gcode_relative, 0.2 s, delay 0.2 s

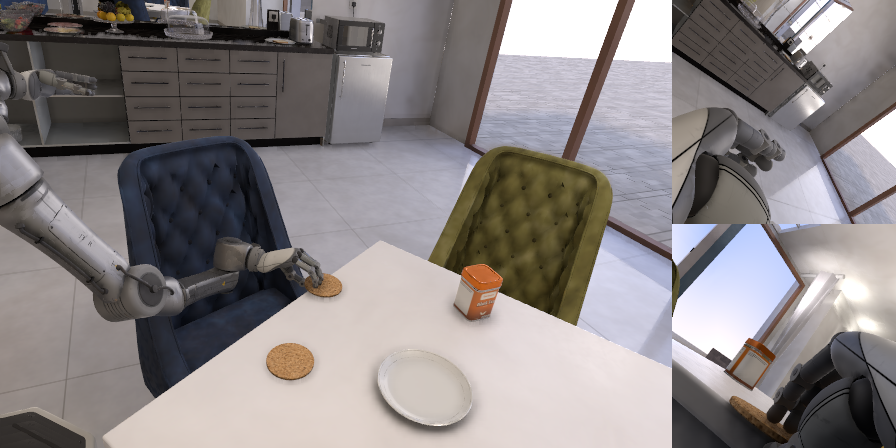R 600 -601 748, 12 -77 -63, 10 -62 78, 16, tips 16 35 134, 25 66 136, 6 67 135, -11 64 131. L 579 59 1143, 65 -75 -16, -74 -66 10, 104, tips 9 10 133, 25 -112 135, 6 -113 135, -11 -113 131. Camera -301 -941 1454, 83 27 -48, 36 -93 10

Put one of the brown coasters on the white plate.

T1 G91 G1 X0.1 Y0.1 Z3.1 A0.0 B0.0 C0.0 S8.6
T1 M100 (thumb) 0.0 4.3 -1.7
T1 M100 (index) -0.2 -1.9 -0.9
T1 M100 (middle) 0.5 1.0 0.1
